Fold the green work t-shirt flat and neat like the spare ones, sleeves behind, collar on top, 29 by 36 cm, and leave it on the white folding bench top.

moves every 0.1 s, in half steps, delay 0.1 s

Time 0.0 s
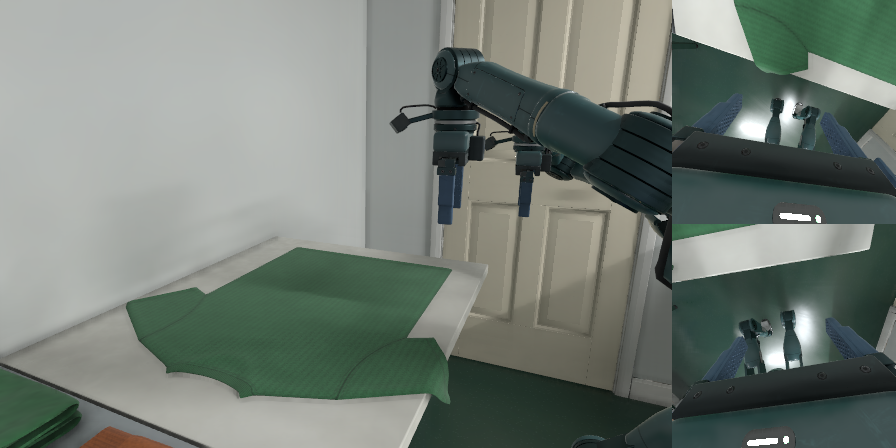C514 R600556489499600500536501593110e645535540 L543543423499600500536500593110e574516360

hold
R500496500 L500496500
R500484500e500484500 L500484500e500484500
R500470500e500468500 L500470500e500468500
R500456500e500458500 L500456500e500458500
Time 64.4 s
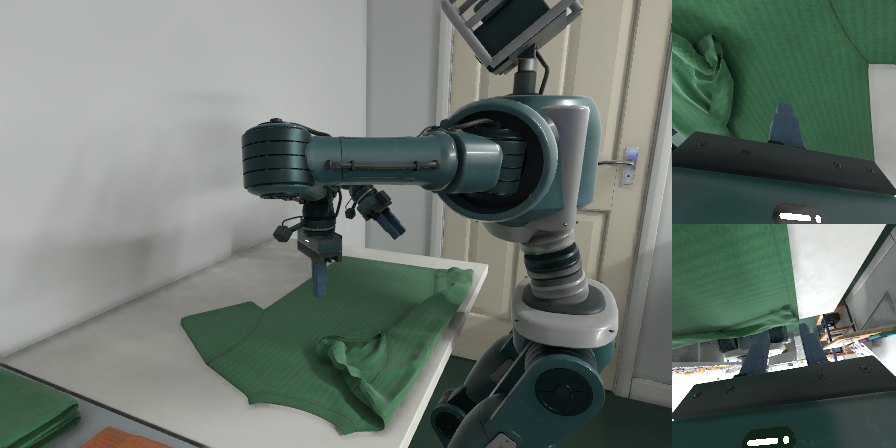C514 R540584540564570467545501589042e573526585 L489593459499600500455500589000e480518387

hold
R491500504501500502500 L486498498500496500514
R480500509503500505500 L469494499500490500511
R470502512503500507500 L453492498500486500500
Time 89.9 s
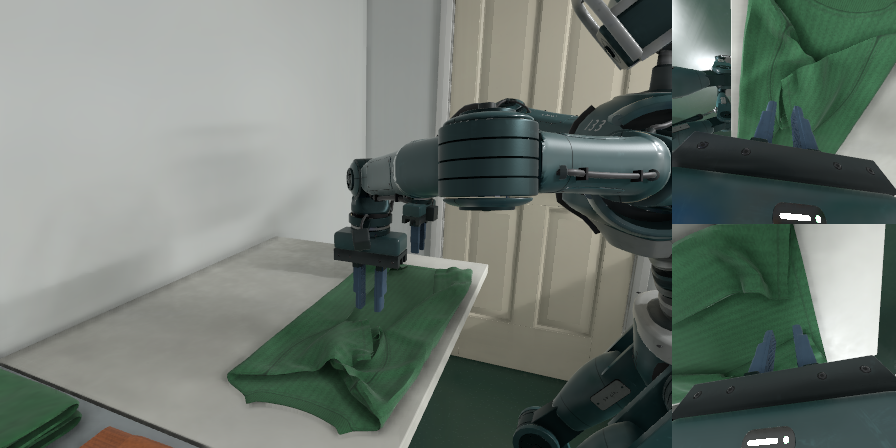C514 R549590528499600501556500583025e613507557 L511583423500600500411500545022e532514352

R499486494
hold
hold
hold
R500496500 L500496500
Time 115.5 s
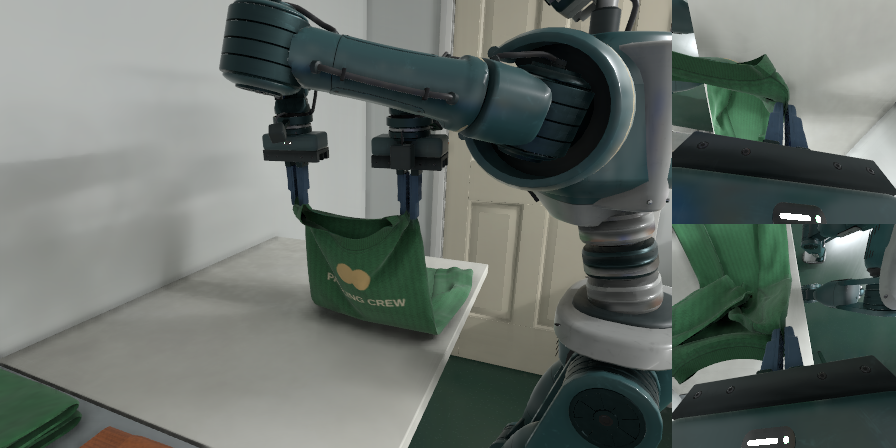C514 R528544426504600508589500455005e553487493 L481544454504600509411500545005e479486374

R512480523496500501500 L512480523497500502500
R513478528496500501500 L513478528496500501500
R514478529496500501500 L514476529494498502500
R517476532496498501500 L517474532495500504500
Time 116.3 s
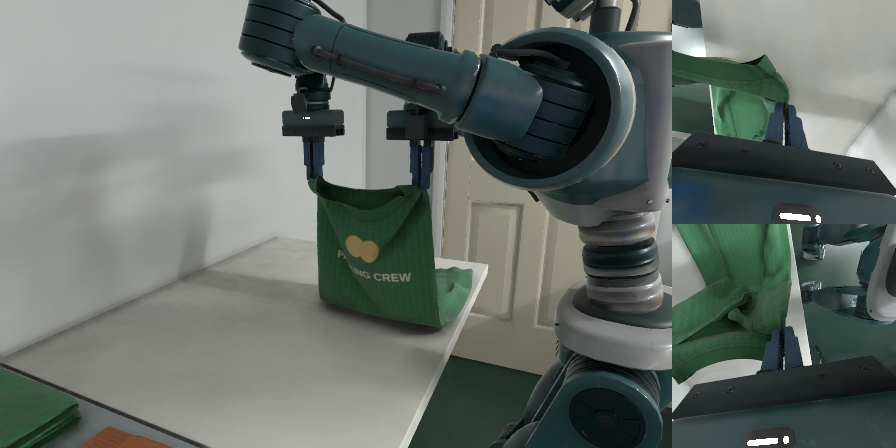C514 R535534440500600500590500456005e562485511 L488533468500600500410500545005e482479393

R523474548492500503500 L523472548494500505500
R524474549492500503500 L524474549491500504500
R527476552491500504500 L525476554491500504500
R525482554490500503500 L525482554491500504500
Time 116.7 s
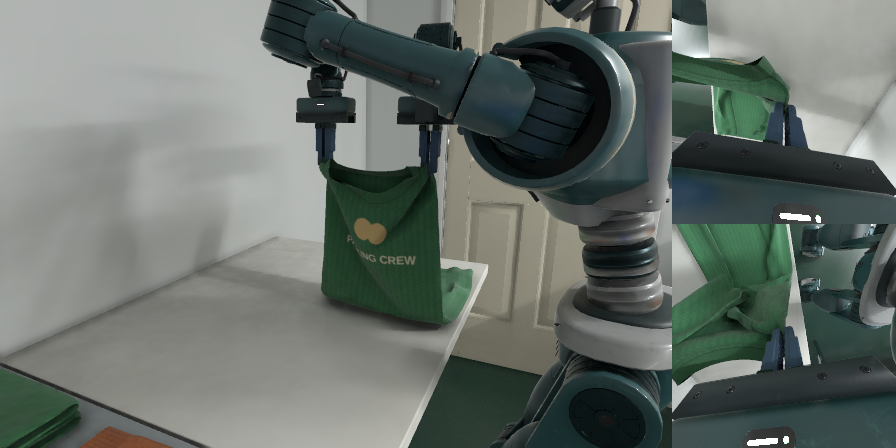C514 R540528451497600494590500456005e572485523 L494528479497600494410500544005e488476407

R525488551490500503500 L524486552491500504500
R524498549491500504500 L524498549489500506500
R523508548489500506500 L523510548489500506500
R523518545488500504500 L522520546490500507500
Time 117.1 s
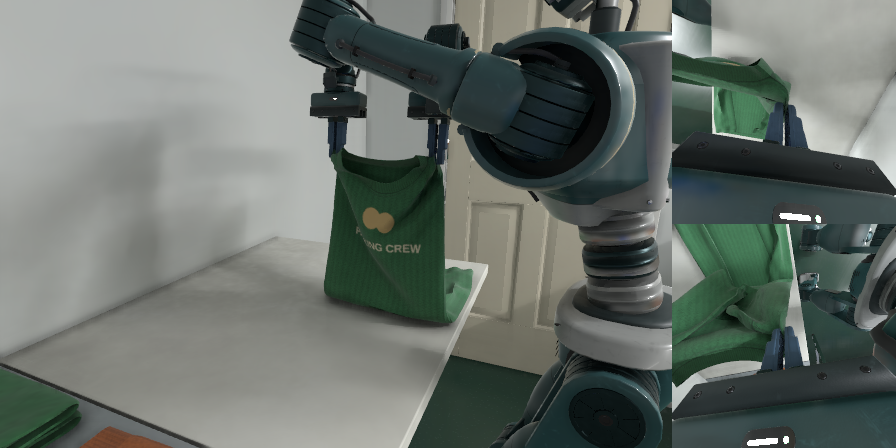C514 R546527462493599486590500456005e584490534 L499527489494599486410500544005e496476422

R521526542488500504500 L519524543490500507500
R519528538491500504500 L519526538489500506500
R518526534491500504500 L516526535491500504500
R516526531492500503500 L514526532494500505500
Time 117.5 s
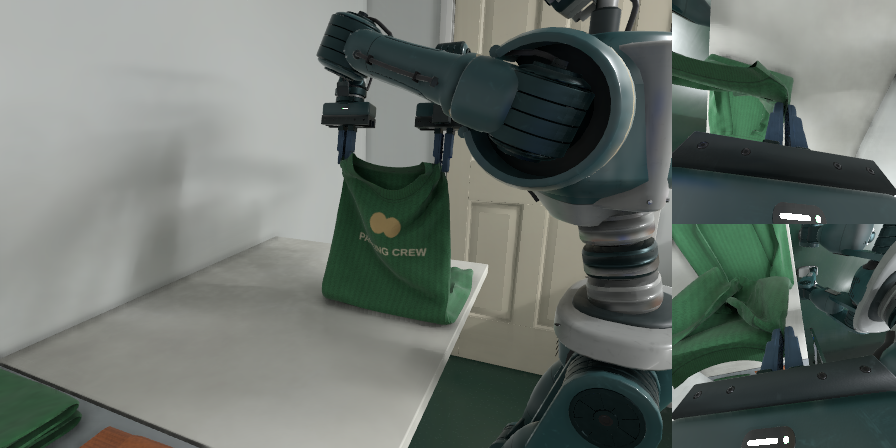C514 R550533470490597479590500456005e597498542 L503533498490597479410500544005e505480434

R513526528492500503500 L513526528494500505500
R512526523495500504500 L512526523494500502500
R510522520495500504500 L510522520495500504500
R509520516 L506520515
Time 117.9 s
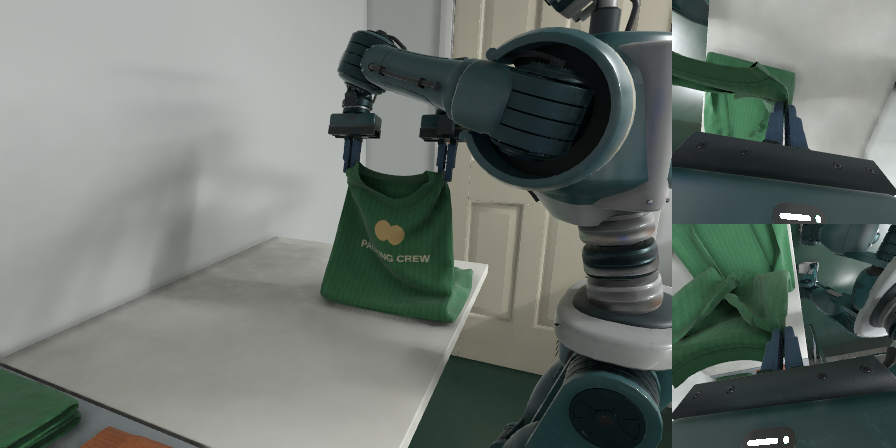C514 R552538476487596474590500455005e607504545 L506538503487596474410500544005e513485442

R507516512496500501500 L505516514497502502500
R503510508 L503510508
hold
hold
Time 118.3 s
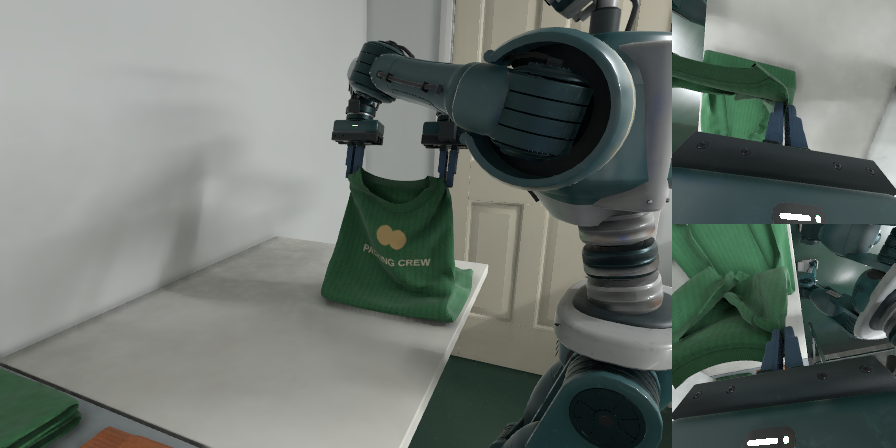C514 R553540478487595472590500455005e611506546 L507540505486595473411500545005e516487445

hold
hold
hold
hold
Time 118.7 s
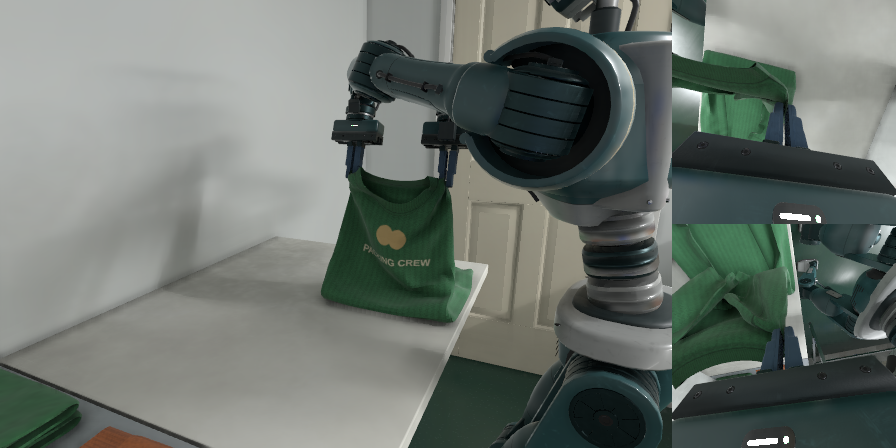C514 R553540477487595472590500455005e611506546 L507540505486595473411500545005e516487444

hold
hold
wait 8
R499500498 L499500498
R498500497 L498500497 B500499500
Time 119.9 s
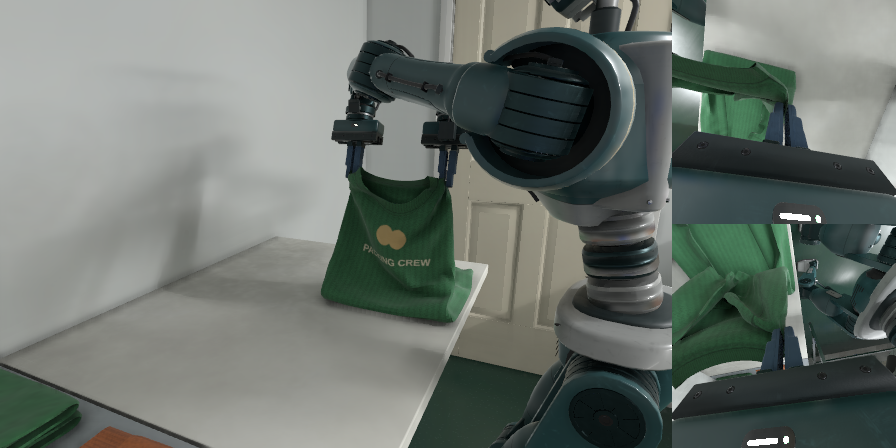C514 R553540477487595472590500455005e611506546 L507540505486595473411500545005e515487444

R499500496 L498500497 B500498500
R498500494 L498500497 B501497500
R497500492 L498500494 B501496500
R494500492 L496500491 B501495500
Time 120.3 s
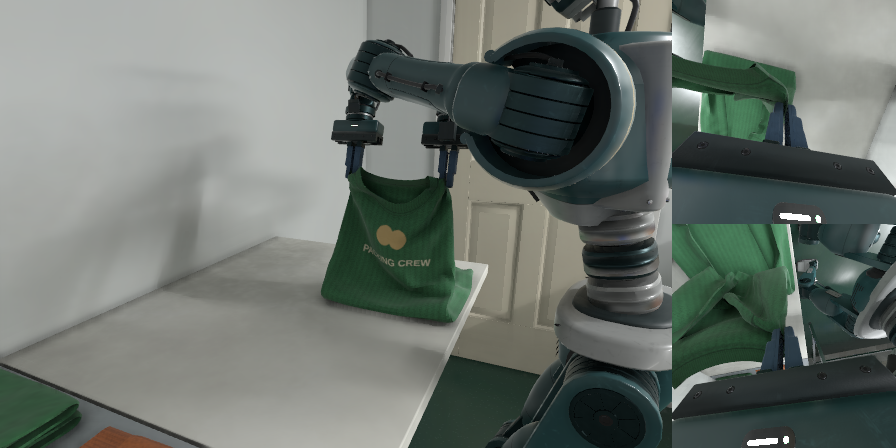C514 R553540477487595472590500456005e610505547 L507540505486595473411500545005e515487444

R496500491 L494500489 B501494500
R494500489 L494498489 B501493500
R493500488 L493500488 B501493500
R492500486 L492500486 B502492500
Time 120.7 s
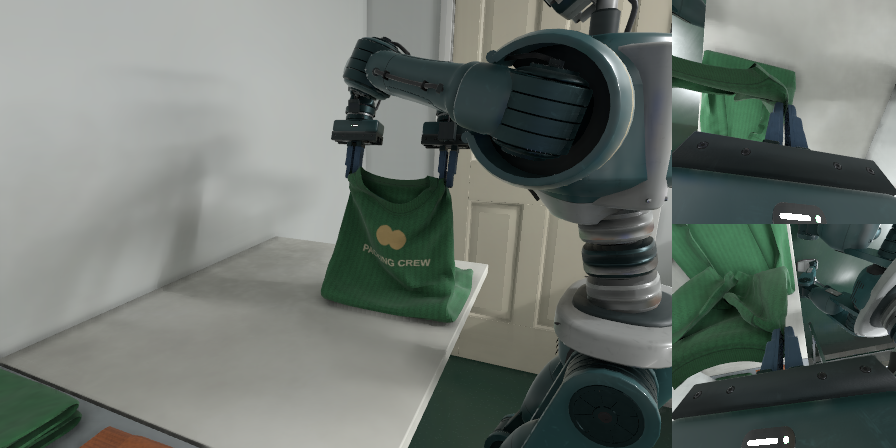C514 R553540477487595472590499455005e608505549 L507540505486595473411500545005e513486444

R492500483 L492500483 B502491500
R492500483 L492500483 B502491500
R492500483 L491500482e485488486 B502490500
R490500480 L490498480 B502489500
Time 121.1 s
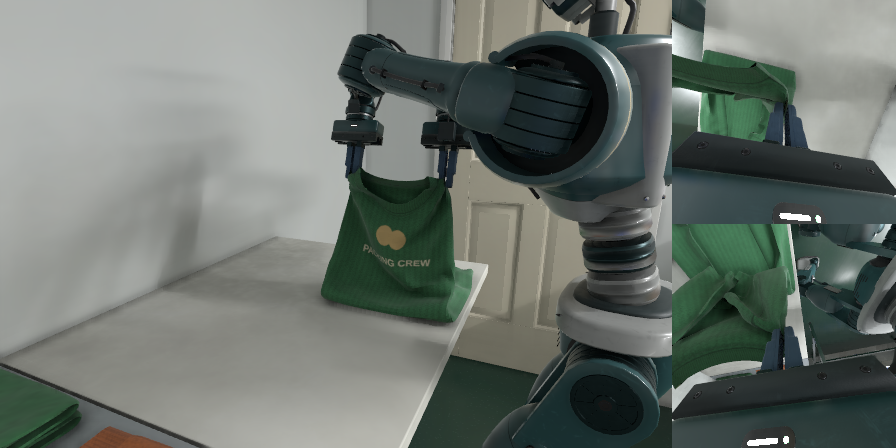C514 R553540477487595472590499455005e605505551 L507540505486595473411500545005e511484445

R490500480 L490500480 B502488500
R490500480 L490500480 B502488500
R488498477 L488500477 B503487500
R488498477 L486500475 B503487500
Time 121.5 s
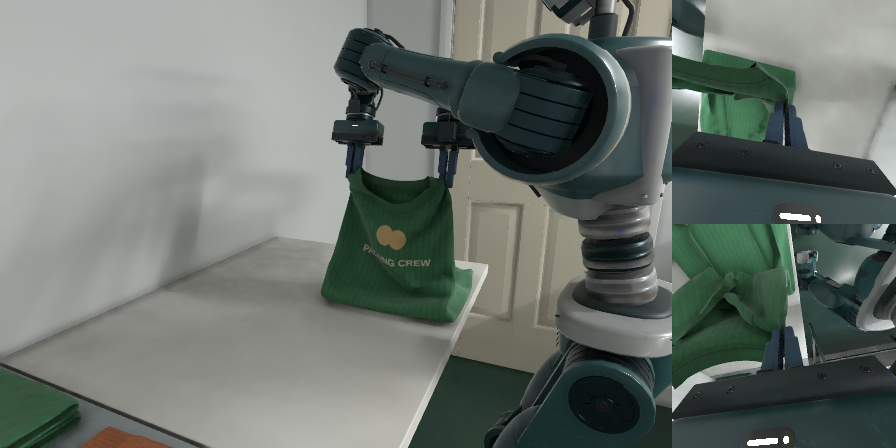C514 R553541477487595472590499455005e602505554 L507540505486595473411499545005e509482445

R488500474 L488500474 B503486500
R488500474 L489498476 B502486500
R488500474 L488498474 B502485500
R487500472 L486500471 B503484500
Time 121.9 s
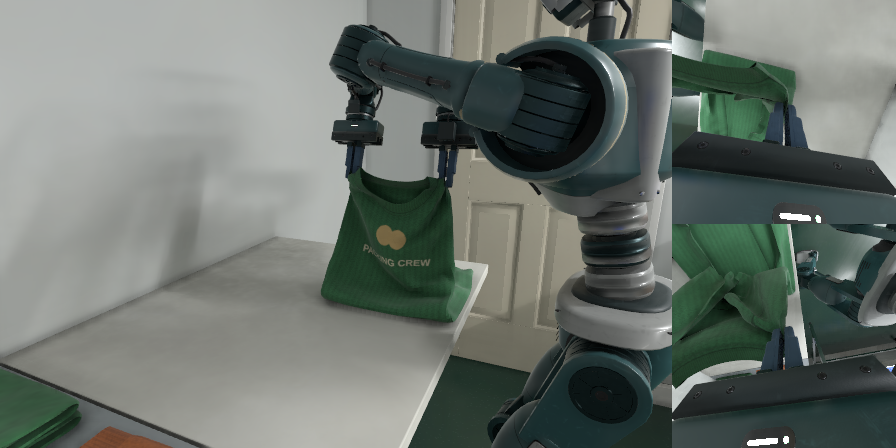C514 R553540477487595472590499455005e598504556 L507540505486595473411499545005e508481445

R487500472 L487500472 B503484500
R486500471e470490483 L486500471 B503484500
R484500469 L486500471 B503484500
R484500469 L484500469 B504483500
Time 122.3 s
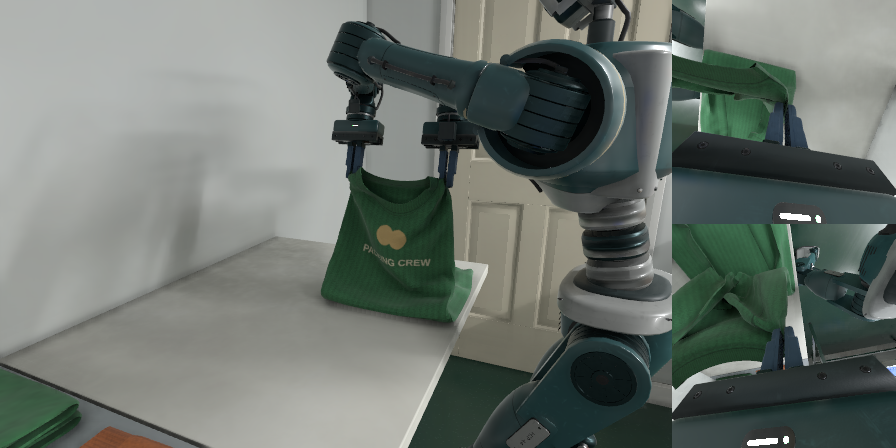C514 R554540477487595472589499455005e595503558 L507540505486595473411500545005e506479445

R486500471501500502500 L484502469 B504483500
R484500472 L484500469 B503483500
R484500469 L484498469 B503483500
R485500466 L484498469 B503482500
